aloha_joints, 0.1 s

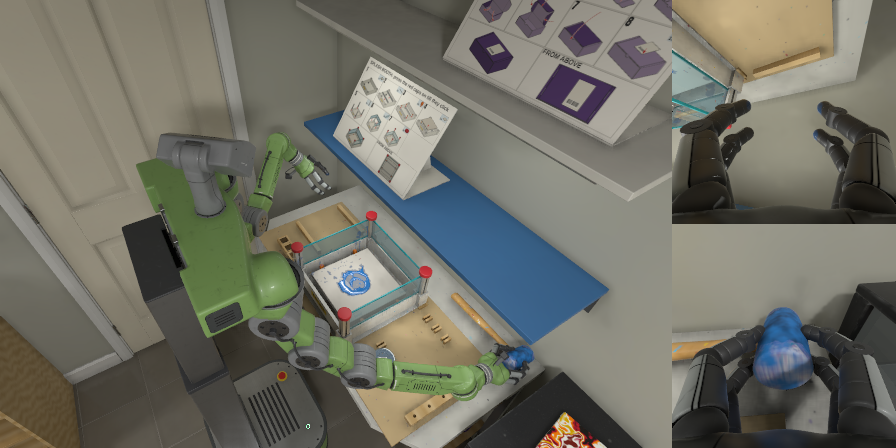R joints 33 24 12 46 76 -36 26, 731 -480 39, 94 -5 -33, -6 -100 -1, 36, tips 19 -27 146, 18 26 144, -18 26 146, -18 -28 146. L joints 41 -10 81 53 83 -128 -94, 542 401 234, 58 -27 -77, 42 91 -1, 74, tips 19 45 147, 18 -45 147, -18 -45 147, -18 45 147. Torso joints 685. Base. Camera -66 -707 1240, 37 61 -70, 86 -52 0
[0.716, -0.167, 1.412, 0.923, 1.450, -2.242, -1.644, 0.59, 0.019, 0.045, 0.147, 0.018, -0.045, 0.147, -0.018, -0.045, 0.147, -0.018, 0.045, 0.147, 0.578, 0.410, 0.218, 0.801, 1.318, -0.625, 0.457, 0.29, 0.019, -0.027, 0.146, 0.018, 0.026, 0.144, -0.018, 0.026, 0.146, -0.018, -0.028, 0.146, 0.685, 0.000, 0.000, 0.000]

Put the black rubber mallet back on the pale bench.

[0.717, -0.167, 1.412, 0.924, 1.450, -2.242, -1.644, 0.59, 0.019, 0.045, 0.147, 0.018, -0.045, 0.147, -0.018, -0.046, 0.147, -0.018, 0.045, 0.147, 0.577, 0.412, 0.217, 0.799, 1.317, -0.624, 0.457, 0.17, 0.018, -0.016, 0.143, 0.020, 0.011, 0.139, -0.017, 0.011, 0.141, -0.017, -0.011, 0.141, 0.685, 0.000, 0.000, 0.000]
